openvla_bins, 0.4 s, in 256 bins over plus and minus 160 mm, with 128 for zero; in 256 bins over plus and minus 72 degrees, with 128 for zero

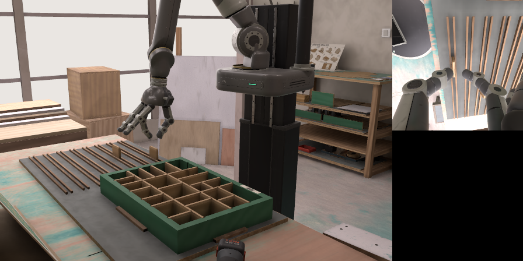R -153 8 1504, -10 98 18, -85 2 -53, 17, tips 0 -21 176, 30 125 157, 0 19 178, -30 122 159. Base. Camera 502, 0 -97 -25

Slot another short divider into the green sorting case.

120 138 147 129 123 126 30 128 128 128 128 128 128 128 128 128 128 128 128 128 128 128
